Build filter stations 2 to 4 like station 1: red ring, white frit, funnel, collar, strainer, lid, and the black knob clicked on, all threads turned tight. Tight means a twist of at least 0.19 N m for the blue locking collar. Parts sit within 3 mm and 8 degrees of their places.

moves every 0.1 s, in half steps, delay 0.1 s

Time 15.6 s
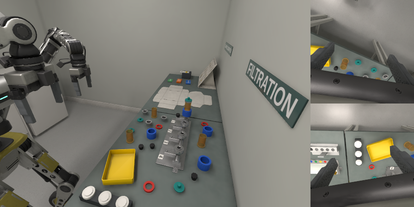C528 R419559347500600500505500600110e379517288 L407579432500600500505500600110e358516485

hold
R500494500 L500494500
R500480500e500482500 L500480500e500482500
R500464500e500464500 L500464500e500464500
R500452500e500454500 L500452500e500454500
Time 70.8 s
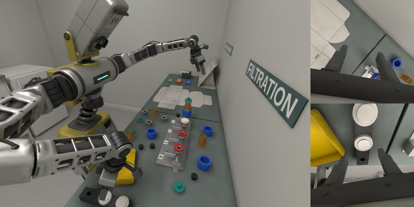C528 R457630330467594501497500400063e425548289 L581570497541591509520500402060e495537521

R493516499500502500500
hold
R500500500
hold
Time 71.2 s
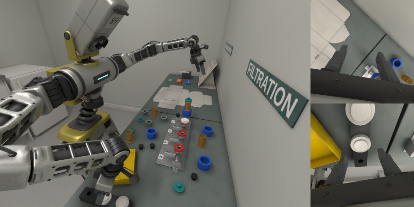C528 R455633330466594502496500400063e423550289 L581570497541591509520500402060e495536521

R500504500
R500520500
R501536502
R501538502
R500530500
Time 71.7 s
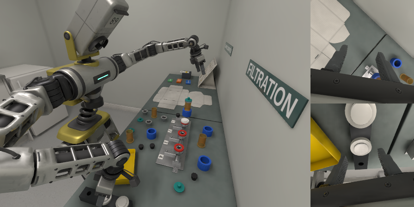C528 R455637330466594502496500400063e424552289 L581570497541591509520500402060e495537521

R499518498
R500508500
hold
hold
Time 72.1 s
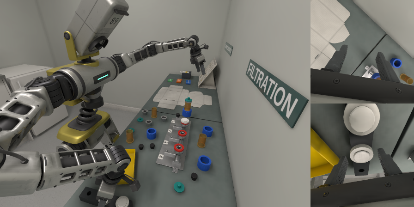C528 R455641330466594501496500400063e426553289 L581570497541591509520500402060e495537521

R500500500500500500476
hold
hold
hold
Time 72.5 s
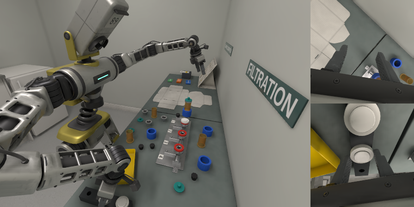C528 R456641330466594501496500400045e426553289 L581570497541591509520500402060e495537521

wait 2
R500478500
R501452502
R508432507500504500500
R519424517500508500500
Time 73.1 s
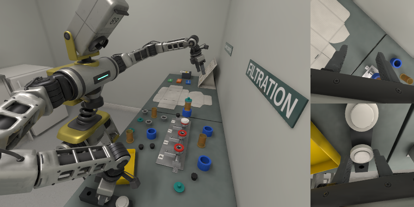C528 R456634330466594502495500400045e423551289 L581570497541591509520500402060e495537521

R544432538501520502500e540472510
R567446559501530502500
R583464571500536500500
R586478578500538500500
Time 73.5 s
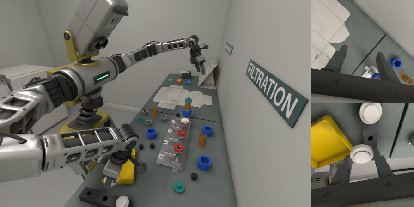C528 R464622337466594506482500402045e431546291 L581570497541591509520500402060e495537521

R587486580500540500500
R589486579500542500500
R591486578502542499500e576492547
R591486578501540497500
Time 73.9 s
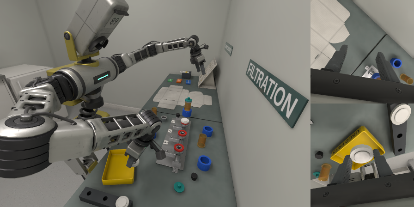C528 R482618354469594515455499411045e449545299 L581570497541591509520500402060e495537521

R591486578499540498500
R591486578500540500500
R593486577502542499500
R591486578501542497500
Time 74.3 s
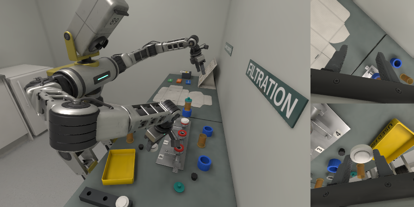C528 R504615373475594524428499431045e468545315 L581570497541591509520501402060e495537521

R591486578499540498500
R592486575499540498500
R589488574502540499500
R585494572501538497500
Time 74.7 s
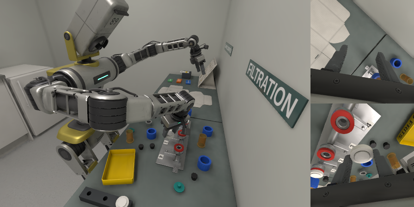C528 R521612388483594530412499452045e476545327 L581570497541591509520500402060e495537521

R575502566499532498500
R559510554499526498500
R536518537500518500500
R516522521
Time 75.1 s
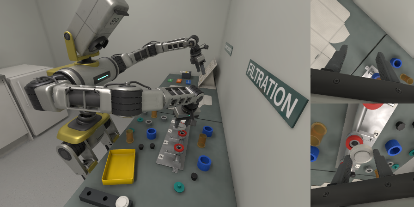C528 R536612403491594533403499474045e483548344 L581570497541591509520500402060e495537521

R505516509
R500506500499500498500
hold
hold
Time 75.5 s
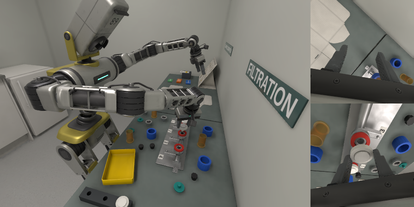C528 R538615406492594533402499478045e484550348 L581570497541591509520500402060e495537521

R502504499
R502510499
R500514500
R500514500
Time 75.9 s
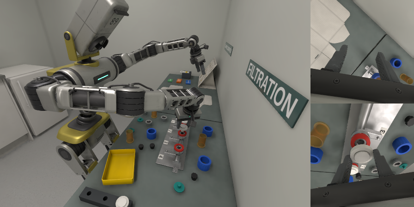C528 R538616405492594533402500478045e484551348 L581570497541591509520500402060e495537521

R500518500
R500522500
R500524500
R500522500
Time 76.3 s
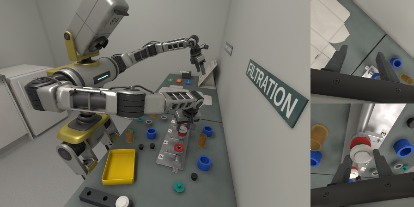C528 R538620405492594533402500478045e484553348 L581570497541591509520500402060e495537521

R500514500
hold
hold
R500500500500500500515
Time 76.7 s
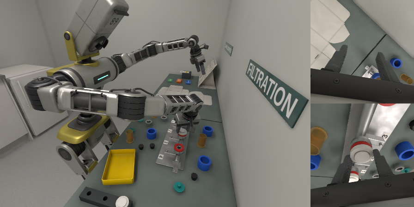C528 R538623405492594533402500478045e484555349 L581570497541591509520500402060e495537521

hold
hold
hold
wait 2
R497480499
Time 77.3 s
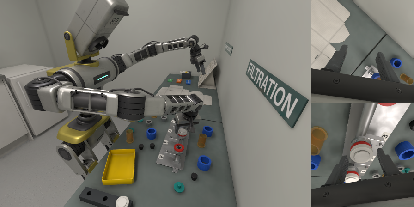C528 R538623405492594533402500478060e484555349 L581570497541591509520500402060e495537521

R493460492
R479452475496498497500
R461460453492496498500
R443476431487494498500
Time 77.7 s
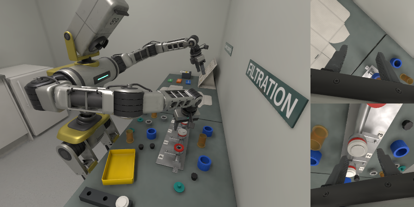C528 R535616402493595531403500477060e483550345 L581570497541591509520500402060e495537521

R430494415485492497500e462452418
R424510407482490496500
R421516407482490496500
R422518408485492497500
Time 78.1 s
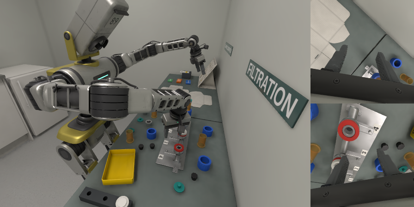C528 R521615384495598520404501471060e475540328 L581570497541591509520500402060e495537521

R424518407485492497503
R423518406482490496500
R424518407482490496500
R424518407484490495500
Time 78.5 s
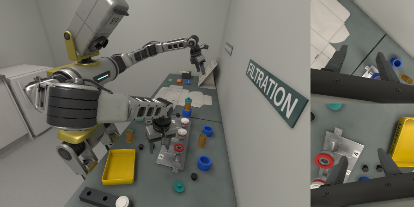C528 R505619364498600508406500465063e463535312 L581570497541591509520500402060e495537521

R424518407484492495500
R422518408483492494500e411522437
R424518407483492494500e399544437
R426522411484492495500e394554444
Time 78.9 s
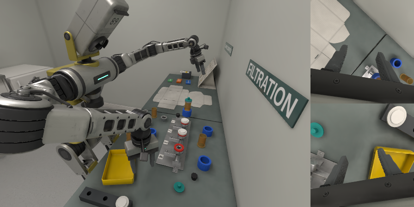C528 R489623344503600496409501459063e447535299 L581570497541591509520500402060e495537521

R433524416485492494500e395552459
R443530431488494495500e407546472
R457534446489494497500e432540485
R475534468e461532492
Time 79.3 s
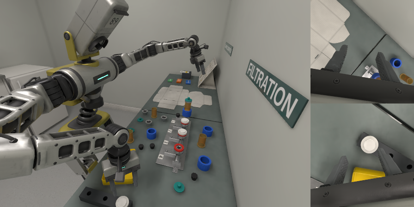C528 R475629326507599486411500454063e421548289 L581570497541591509520500402060e495537521

R491528487
R498516496
R500506500499500498500
hold
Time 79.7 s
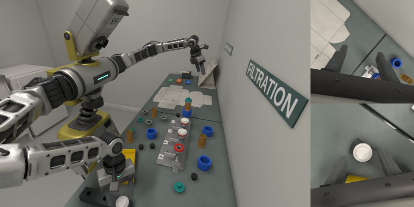C528 R473633324508599485411500454063e420551288 L581570497541591509520500402060e495537521

hold
R501520502
R499538503
R499540503
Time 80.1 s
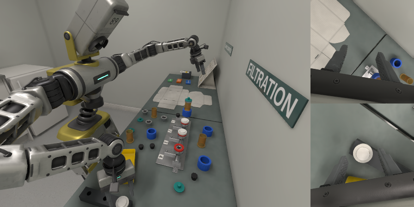C528 R473636325508598485412500453063e420551288 L581570497541591509520500402060e495537521

R500530500
R500518500500500500500
R500508500
hold
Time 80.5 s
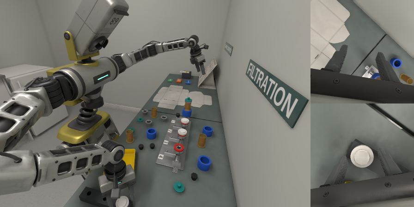C528 R473641325508599485411500453063e423554289 L581570497541591509520500402060e495537521

hold
R500500500500500500476
hold
hold
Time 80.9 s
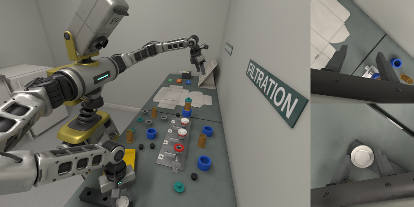C528 R473641325508598485411500454045e423554289 L581570497541591509520500402060e495537521

hold
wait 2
R500478500
R501456502
R506434506500498500500
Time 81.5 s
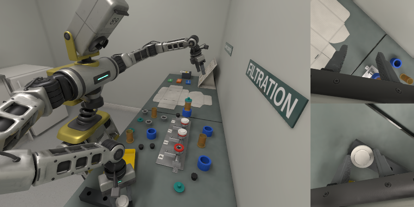C528 R473638325508598485411500454045e422554289 L581570497541591509520500402060e495537521

R515426515500492500500
R536430533500480500500e533470507
R556442551500470500500e570464516
R570458564498464501500
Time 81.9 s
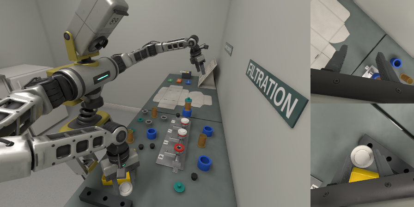C528 R479624330510598486417500445045e423549289 L581570497541591509520500402060e495537521

R575470570500460500500
R578478576501458502500
R580480575502458499500
R580480575502456499500e582486549
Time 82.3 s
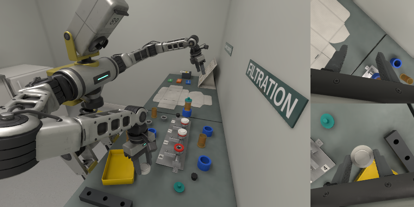C528 R494618345512599489436499423045e443543296 L581570497541591509520501402060e495537521

R578482576500456500500e576486552
R578480576499458498500e572490556
R578482576500458500500e567496559
R576484572502458499500e562500562
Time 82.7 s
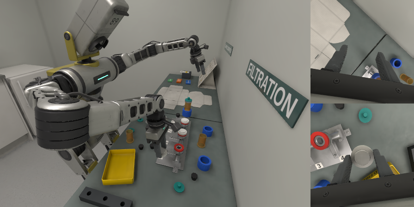C528 R511614361516599493463499407045e460541307 L581570497541591509520501402060e495537521

R573488570502460499500
R562498559501466497500
R551508547499472498500
R532518528500484500500
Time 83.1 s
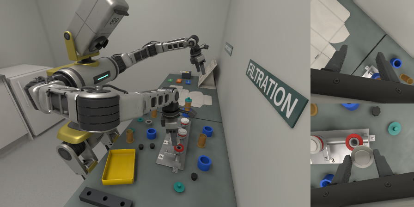C528 R525612375517599498490500401045e471542320 L581570497541591509520500402060e495537521

R515522515500492500500
R504516503
hold
hold
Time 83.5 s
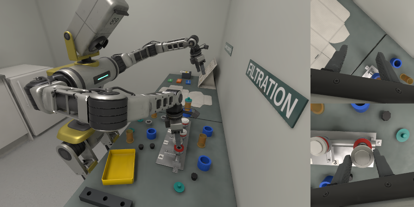C528 R528616378517599499496500400045e475545325 L581570497541591509520500402060e495537521

hold
R504502500
R509504500
R509506500
R509508500
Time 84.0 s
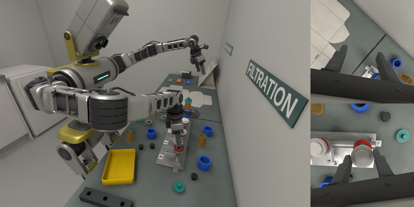C528 R529616378517599499496500400045e475545325 L581570497541591509520500402060e495537521

R504510500
R503512501
R502516499
R500520500
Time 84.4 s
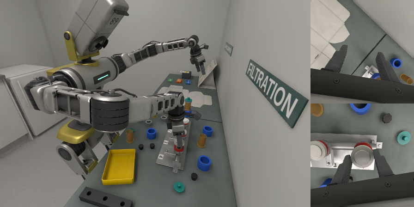C528 R530618378517599499496500400045e475546326 L581570497541591509520500402060e495537521

R500524500
R500522500
R500514500
hold
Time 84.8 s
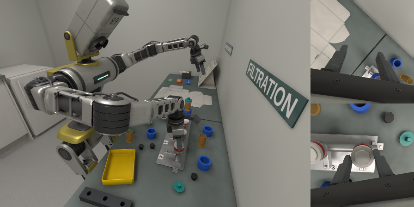C528 R530623378517599499496500400045e476549326 L581570497541591509520500402060e495537521

hold
hold
R500500500500500500515
hold
hold
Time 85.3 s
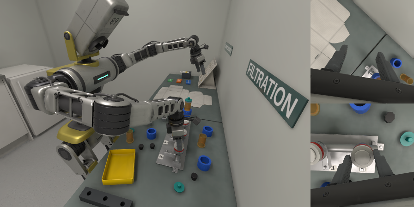C528 R530624378517599499496500400047e476549326 L581570497541591509520500402060e495537521

hold
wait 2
R496478502
R489456506
R466448521501496502500
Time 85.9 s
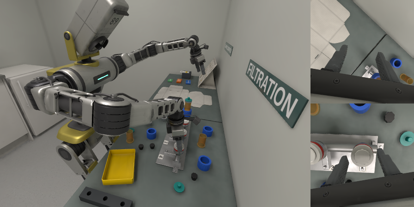C528 R530622378517599499496500400060e476549326 L581570497541591509520500402060e495537521

R436458537501492506500
R410476552499490507500
R396496560500488509497e502482508
R388508566500486509500
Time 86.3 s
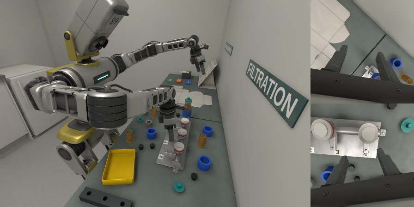C528 R518613385514599500500500400060e474543325 L581570497541591509520500402060e495537521

R386514567500486509500
R386516567499486510500
R387516565500488512500
R390516565499488510500
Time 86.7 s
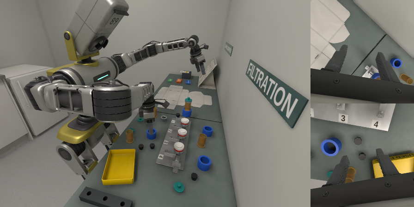C528 R494616399508600501511500401057e477542330 L581570497541591509520500402060e495537521

R395520562500488509500e526510563
R408528553500488509500
R428534540499490507500
R458534523
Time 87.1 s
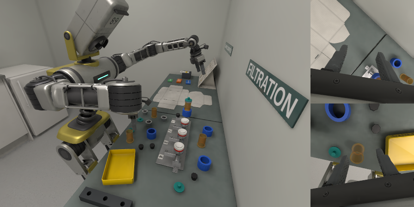C528 R472620411502600500519500402057e482545343 L581570497541591509520500402060e495536521

R483530511
R497518504
hold
R500500500
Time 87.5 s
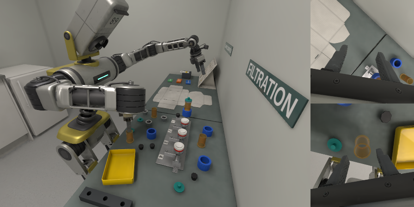C528 R466626415500600500522500402057e484549348 L581570497541591509520500402060e495537521

hold
R500504500
R500518500
R499534498
R499544498
